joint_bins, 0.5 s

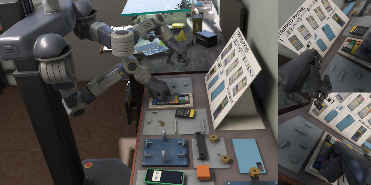R joints 83 -33 -114 104 -40 -80 23, 404 62 9, -4 13 -99, 100 -2 -5, 4, tips 18 33 107, 18 59 108, 6 44 68, -10 41 61, -22 40 55. L joints -44 89 94 107 -51 -86 -91, 498 202 102, 0 0 -100, -90 43 0, 27, tips 16 -17 106, 16 -76 108, 6 -43 74, -10 -40 66, -21 -39 60. Torso joints 497. Base. Camera 492 -1100 765, -13 84 -52, 99 8 -11

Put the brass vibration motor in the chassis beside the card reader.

129 127 128 128 128 128 127 21 128 125 129 127 132 128 128 127 131 128 128 129 128 128 129 128 128 128 128 128 128 128 72 128 128 128 128 128 128 128 128 128 128 128 128 128 128 128 128 128 128 128
